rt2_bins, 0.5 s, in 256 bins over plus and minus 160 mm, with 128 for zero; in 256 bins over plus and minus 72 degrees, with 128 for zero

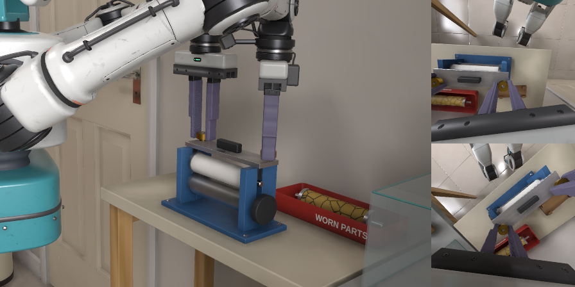R 491 -161 970, 0 0 -100, 52 85 0, 27. L 441 16 970, 0 0 -100, -46 89 0, 27. Base. Camera -11 -968 1201, 43 87 -23, 90 -43 3

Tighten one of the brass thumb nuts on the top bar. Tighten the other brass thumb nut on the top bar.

0 128 128 128 128 128 47 219 128 128 128 128 129 47 219 128 128 128
